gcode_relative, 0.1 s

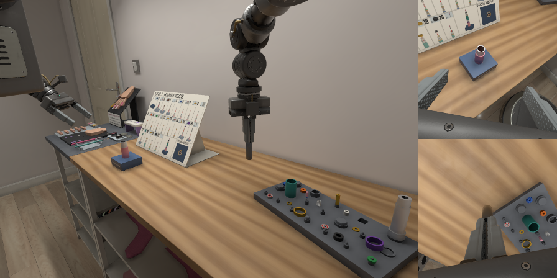R 452 -517 171, 0 0 -100, 29 -96 0, 4. L 542 129 211, 13 -72 -68, -98 -18 0, 110. Camera -221 -543 390, 93 21 -31, 20 -98 -5

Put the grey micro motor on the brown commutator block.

T1 G91 G1 X6.1 Y23.2 Z0.4 A0.0 B0.0 C0.0 S0.2
